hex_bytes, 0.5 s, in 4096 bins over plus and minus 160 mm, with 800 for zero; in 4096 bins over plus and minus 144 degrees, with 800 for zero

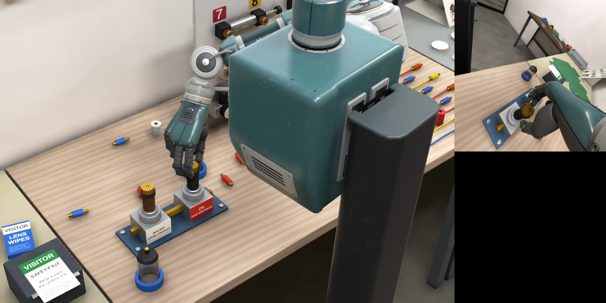R -69 997 1183, 1 100 0, -44 0 -90, 38, tips 15 20 124, 24 74 126, 6 74 125, -10 40 66, -21 39 59. Base. Camera 1136, 0 63 78, 100 -1 0

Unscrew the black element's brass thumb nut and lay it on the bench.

7FB8037F6801806858999800800800800800800800800800800800800800800800800800800
